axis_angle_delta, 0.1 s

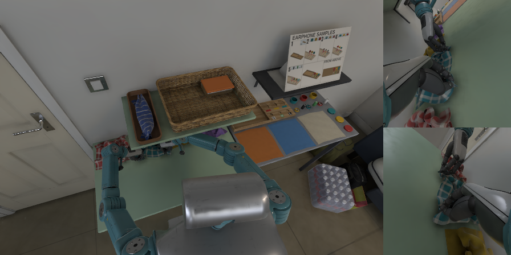R 611 38 29, 1 3 -100, 47 88 3, 0, tips 14 50 120, 23 51 124, 4 50 122. L 609 212 31, 2 -3 -100, -29 96 -4, 0, tips 15 -43 122, 23 -54 125, 3 -52 124. Base. Camera 43 136 1095, 53 -24 -81, -33 -94 6

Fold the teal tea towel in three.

right position: -2.4 -0.5 0.2; rotation: -0.13 0.03 0.99 1.6; thumb: 0.4 1.6 -0.8; index: -0.3 -1.4 -0.6; middle: 0.0 -0.4 -0.2
left position: -2.3 0.5 0.2; rotation: 0.15 0.47 -0.87 0.9; thumb: 0.3 -2.2 -1.0; index: -0.4 1.7 -0.8; middle: 0.1 0.5 -0.3
base: 0.0 0.0 0.0
